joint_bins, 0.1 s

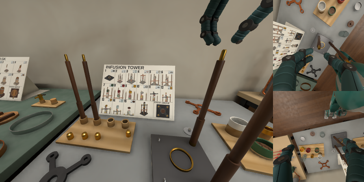R joints 20 124 20 127 -45 92 137, 250 -303 1164, 0 0 -100, 0 100 0, 126, tips 0 -75 146, 12 74 147, -12 74 147. L joints 116 16 -73 58 -76 98 -79, 470 -102 1106, 1 0 -100, -83 -56 -1, 28, tips 0 23 145, 12 -22 147, -12 -23 146. Torso joints 482. Base. Head 15 23. Camera 197 24 1074, 89 25 -39, 27 -96 0

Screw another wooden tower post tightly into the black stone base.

129 127 128 128 128 129 128 255 128 128 128 128 128 128 128 128 128 127 141 128 140 131 130 150 56 128 128 128 128 128 128 128 128 128 128 128 128 128 128 128
